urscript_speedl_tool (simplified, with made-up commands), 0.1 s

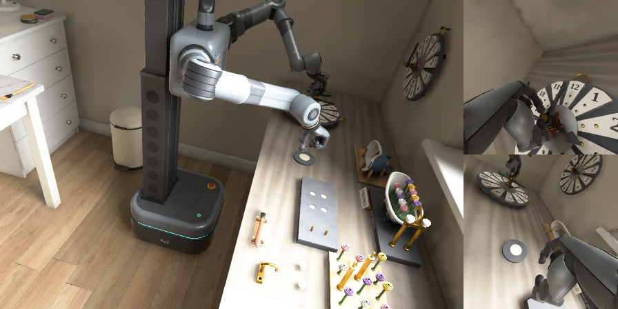R 379 652 951, 0 100 -1, 85 0 52, 11, tips 17 27 108, 26 65 109, 6 44 74, -13 40 67. L 513 669 1439, 0 100 0, -71 0 -71, 3, tips 18 -31 107, 25 -57 109, 6 -44 72, -13 -40 64. Base. Camera 1530, 9 60 80, 99 -15 0

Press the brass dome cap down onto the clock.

right: speedl(in_tool([0.000, 0.000, 0.000, 0.00, 0.00, 0.00]), a=5)
right: rq_move(225)
right: set_thumb([0.000, 0.000, 0.000])
right: set_index([0.000, 0.000, 0.000])
right: set_middle([0.000, 0.000, 0.000])
right: set_ring([0.000, 0.000, 0.000])
left: speedl(in_tool([0.004, -0.002, -0.012, 0.00, 0.00, 0.00]), a=5)
left: rq_move(252)
left: set_thumb([0.000, 0.000, 0.000])
left: set_index([0.000, 0.000, 0.000])
left: set_middle([0.000, 0.000, 0.000])
left: set_ring([0.000, 0.000, 0.000])
set_base([0.000, 0.000, 0.00])
